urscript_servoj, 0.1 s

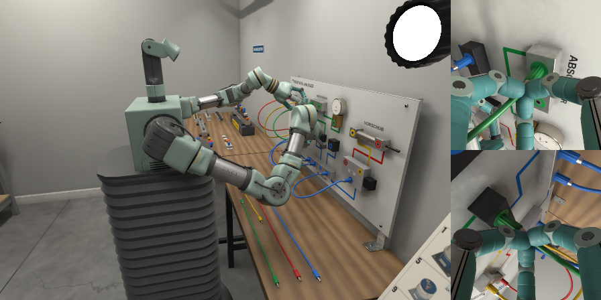R joints 56 11 -27 97 84 -102 -80, 626 4 257, 50 65 -57, -86 45 -24, 0, tips 0 -2 134, 8 4 136, -7 5 136. L joints 91 29 -66 111 77 -105 -52, 631 85 385, 86 -16 -49, 51 45 74, 0, tips 0 7 133, 9 -5 132, -6 -5 131. Torso joints 399. Base. Camera 95 -955 610, 16 92 -35, 98 -18 -4
servoj([0.9847, 0.1991, -0.4719, 1.6984, 1.4665, -1.7744, -1.4012]) # right
rq_move(255) # right
set_thumb([0.000, -0.002, 0.134]) # right
set_index([0.008, 0.004, 0.136]) # right
set_middle([-0.007, 0.005, 0.136]) # right
servoj([1.5866, 0.5135, -1.1538, 1.9315, 1.3427, -1.8407, -0.9121]) # left
rq_move(254) # left
set_thumb([0.000, 0.007, 0.133]) # left
set_index([0.009, -0.005, 0.132]) # left
set_middle([-0.006, -0.005, 0.131]) # left
set_torso([0.399])
set_base([0.000, 0.000, 0.0000])

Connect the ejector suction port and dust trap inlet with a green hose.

servoj([0.9762, 0.2098, -0.4828, 1.7457, 1.4645, -1.7876, -1.3584]) # right
rq_move(198) # right
set_thumb([0.000, 0.016, 0.113]) # right
set_index([-0.024, -0.013, 0.099]) # right
set_middle([0.024, -0.014, 0.099]) # right
servoj([1.5980, 0.5205, -1.1594, 1.9655, 1.3646, -1.8711, -0.8720]) # left
rq_move(219) # left
set_thumb([0.000, -0.012, 0.115]) # left
set_index([-0.019, 0.011, 0.104]) # left
set_middle([0.019, 0.011, 0.105]) # left
set_base([0.000, 0.000, -0.0001])
